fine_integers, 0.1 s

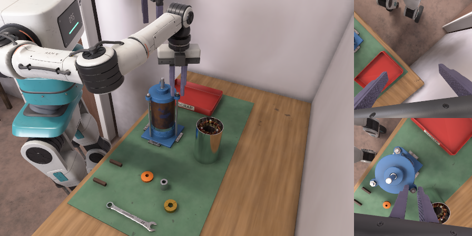R 502 -129 228, 0 0 -100, 100 9 0, 22. L 392 274 302, 0 0 -100, -50 87 0, 128. Base. Camera 484 -860 737, 2 76 -65, 100 -1 2
50228,-12880,22785,21193,23183,-70,2201,39233,27399,30180,8064,-30342,-5,12800,0,0,0

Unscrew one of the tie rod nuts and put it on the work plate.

50216,-12871,22782,25895,17677,15,2201,39241,27389,30173,8065,-30345,-2,12800,-15,4,-1
